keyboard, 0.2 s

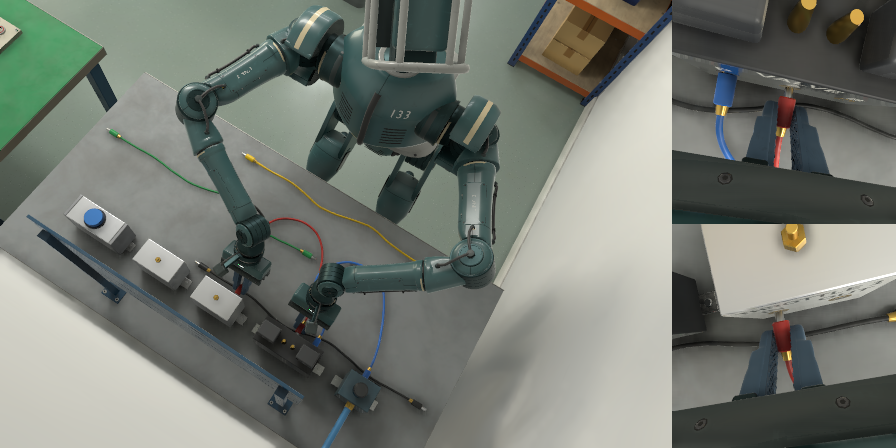R -111 1340 317, -17 90 -40, -85 7 52, 14. L 43 1339 222, -28 90 -33, -85 -7 53, 14. Base. Camera 1392, 9 94 34, 100 -9 0

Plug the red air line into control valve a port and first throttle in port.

R> a5 s7 x13 L> a4 s7 x13
